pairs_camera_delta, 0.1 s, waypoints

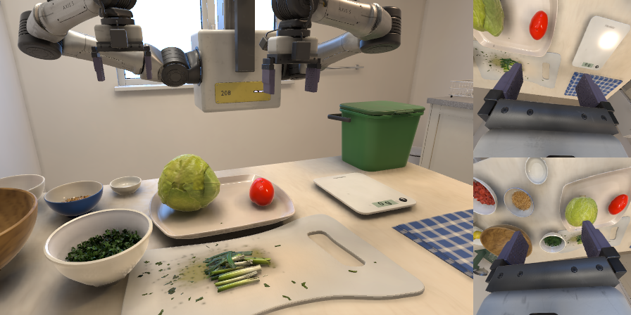R -257 -192 684, 2 94 33, 96 -11 24, 94. L 120 -157 660, 1 95 32, 95 -11 30, 94. Camera 1214, -2 -95 -31

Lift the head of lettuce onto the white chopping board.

R: position x=+7 y=+21 z=-1 rotation rx=+4.5 ry=+11.5 rz=+1.0 | L: position x=-21 y=+15 z=-4 rotation rx=+3.0 ry=-8.1 rz=+0.6
